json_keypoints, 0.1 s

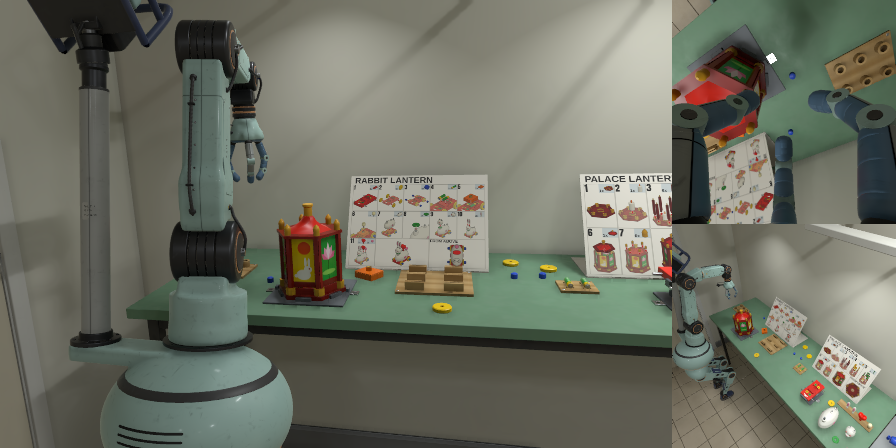R 359 86 1115, 0 0 -100, 85 53 0, 50, tips 0 -33 147, 28 16 147, -29 16 147. Base. Camera -889 -477 1274, 94 25 -21, 25 -97 -4
{"arm": {"points": [359.8, 85.8, 1234.7, 329.7, 67.5, 1114.8, 388.8, 104.5, 1114.5], "thumb": [0.0, -32.8, 146.9], "index": [28.2, 16.5, 146.8], "middle": [-28.7, 16.4, 146.7]}, "base": [0.0, 0.0, 0.000]}

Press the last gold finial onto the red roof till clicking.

{"arm": {"points": [360.2, 90.3, 1238.7, 329.6, 72.4, 1118.8, 389.0, 109.7, 1118.6], "index": [28.4, 16.7, 146.9], "middle": [-29.0, 16.5, 146.8]}, "base": [-0.1, 0.0, 0.000]}
